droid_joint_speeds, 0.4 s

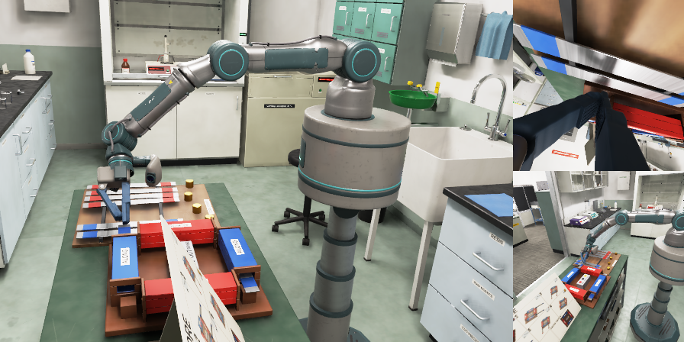R joints -24 86 46 -123 -62 57, 613 464 942, -29 69 -67, -92 -38 0, 0. Torso joints 415. Base. Camera 172 1477 1492, 9 -93 -35, -99 -12 6

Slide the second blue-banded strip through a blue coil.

[-0.17, -0.02, -0.01, -0.04, 0.15, 0.15, 1.00, 0.000, 0.000, 0.000, 0.000]
